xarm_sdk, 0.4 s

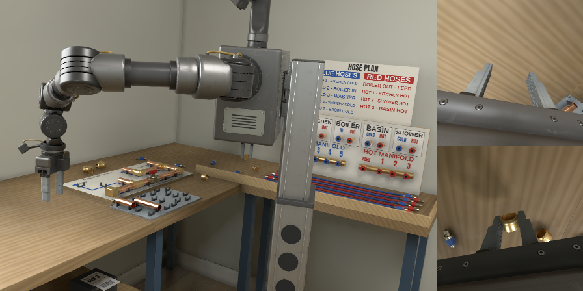R 155 -731 38, 0 0 -100, -100 0 0, 27. L 579 278 92, 0 0 -100, 2 -100 0, 60. Base. Camera -145 1444 542, 20 -96 -20, -97 -21 7
right.set_servo_cartesian([155.1, -731.4, 38.1, -179.8, 0.1, -90.1])
right.set_gripper_position(210)
left.set_servo_cartesian([579.4, 277.8, 92.4, 180.0, -0.2, 1.3])
left.set_gripper_position(465)
base.move(0.0, 0.0, 0.0)

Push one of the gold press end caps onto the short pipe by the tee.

right.set_servo_cartesian([221.0, -692.2, 57.2, -179.8, 0.0, -107.8])
right.set_gripper_position(0)
left.set_servo_cartesian([579.7, 278.3, 92.0, 180.0, 0.0, 1.3])
